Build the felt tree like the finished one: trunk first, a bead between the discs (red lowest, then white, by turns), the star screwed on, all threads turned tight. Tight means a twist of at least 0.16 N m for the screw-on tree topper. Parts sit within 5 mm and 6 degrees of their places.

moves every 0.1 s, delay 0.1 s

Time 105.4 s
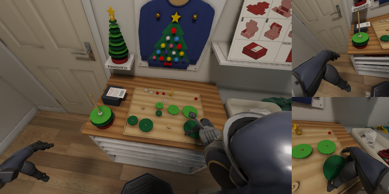C550 R569651322479594527580500561083t521481621i521614620m507544568r490541560l478540555e570611214 L409621274524597509537500407096t515512623i521394624m504394625r487393622l472396602e416612179 E478550

hold
hold
hold
R500500500
R499500501
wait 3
R501506499i500498501
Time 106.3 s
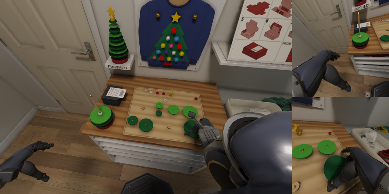C550 R568651322479594527579500561083t521481621i521614620m507544568r490541560l478540555e570611214 L409621274524597509537500407096t515512623i521394624m504394625r487393622l472396602e416612179 E478550

R501512499
R501514500
R500512500
R500507500
hold
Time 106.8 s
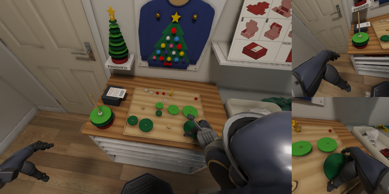C550 R568657322479594527579500561083t521481621i521612621m507544568r490541560l478540555e569611214 L409621274524597509537500407096t515512623i521394624m504394625r487393622l472396602e416612179 E478550

hold
hold
Rt494512504i494482504m499500506r500499506l501499505
hold
Ri495485503
Rt498504501i498492502
